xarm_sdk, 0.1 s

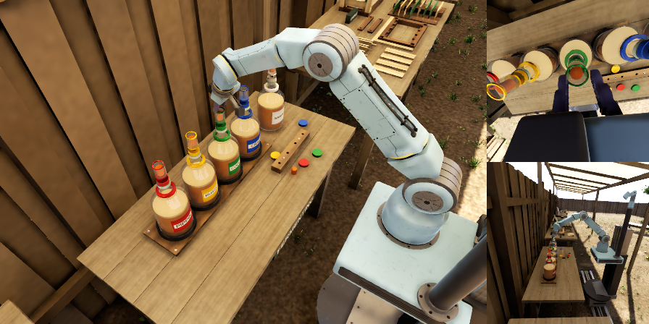R 729 -6 354, 34 -1 -94, -3 -100 0, 31. Base. Camera 146 667 1050, 39 -55 -74, -83 -56 -3
arm.set_servo_cartesian([728.6, -6.4, 354.2, -179.9, -20.0, -1.8])
arm.set_gripper_position(372)
base.move(0.0, 0.0, 0.0)

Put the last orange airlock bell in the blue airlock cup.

arm.set_servo_cartesian([718.1, -7.6, 361.3, -180.0, -19.9, -1.7])
arm.set_gripper_position(377)
base.move(0.0, 0.1, 0.0)
